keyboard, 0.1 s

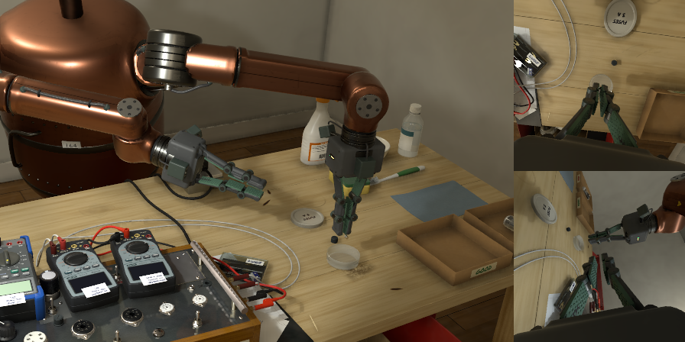R 46 727 1313, 93 18 -31, 17 -98 -6, 14. L 224 777 1279, -3 100 0, 93 3 38, 5. Camera 1659, 3 47 88, 100 -7 0

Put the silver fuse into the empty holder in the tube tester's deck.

L> a12 r9 w4 e5 j1 x5
